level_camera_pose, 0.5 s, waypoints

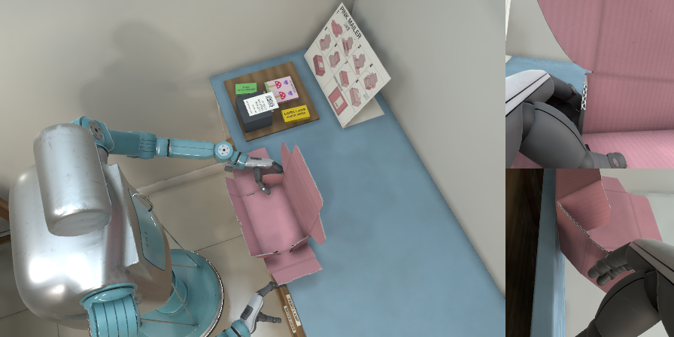R 28 1318 186, 83 53 17, 10 -44 89, 92, tips 15 -7 124, 21 100 125, 4 100 125. L 29 1339 585, 46 53 -71, -88 25 -39, 52, tips 24 -16 124, 21 -85 125, 4 -80 126. Base. Camera 1354, -4 90 44, 100 4 0
R507829297583553517510456589092t500500500i500500500m500500500 L507835396546553429412525461052t500500500i500500500m500500500 B500500500

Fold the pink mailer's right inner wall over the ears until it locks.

R502823308565566539533430563094t500499500i501501500m499502500 L507836396546554430411525461053t491504500i500502500m500502500
